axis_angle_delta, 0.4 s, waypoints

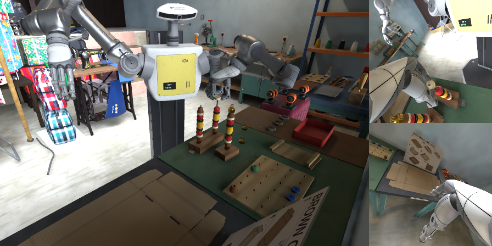R 424 -473 1079, 0 0 -100, 100 0 0, 104, tips 9 -10 133, 25 112 135, 7 113 135, -11 113 131. L 456 68 995, 0 0 -100, 31 95 0, 12, tips 16 -31 122, 18 -71 123, 7 -47 75, -11 -45 66. Base. Camera 1205 -360 1305, -84 31 -44, 34 94 1

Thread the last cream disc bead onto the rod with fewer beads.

right position: 0.0 0.0 0.0; rotation: -0.52 -0.85 -0.05 0.1; thumb: 0.0 0.0 0.0
left position: 0.0 0.0 -2.6; gripper: 0.9; thumb: -0.1 -0.2 0.0; index: 0.0 0.3 -0.1; middle: 0.0 0.0 0.0; ring: 0.0 0.0 0.0
base: 0.0 0.0 0.0
